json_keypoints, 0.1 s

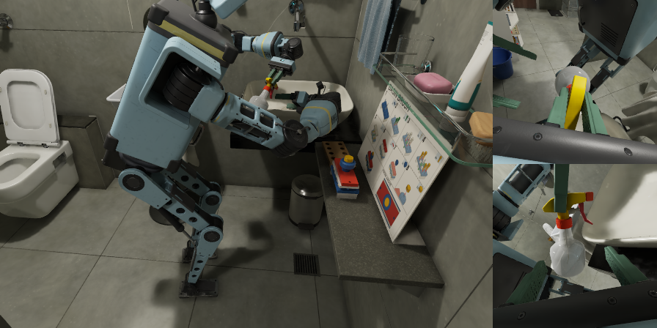R 422 129 123, -70 69 -21, 63 45 -63, 88. L 382 231 172, -61 -60 -52, -71 70 1, 21. Base. Camera 141 -1006 603, 9 82 -57, 99 -11 1
{"right": {"points": [505.9, 46.7, 148.7, 388.1, 104.7, 157.6, 456.4, 153.1, 89.1]}, "left": {"points": [454.7, 303.7, 233.6, 367.2, 245.8, 171.9, 396.2, 217.0, 171.3]}, "base": [0.0, 0.0, 0.000]}

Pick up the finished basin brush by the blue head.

{"right": {"points": [500.4, -6.1, 162.7, 384.0, 55.1, 155.6, 460.7, 97.9, 92.4]}, "left": {"points": [442.3, 310.7, 267.5, 370.7, 245.1, 196.3, 386.4, 232.7, 194.8]}, "base": [0.0, -0.1, 0.000]}
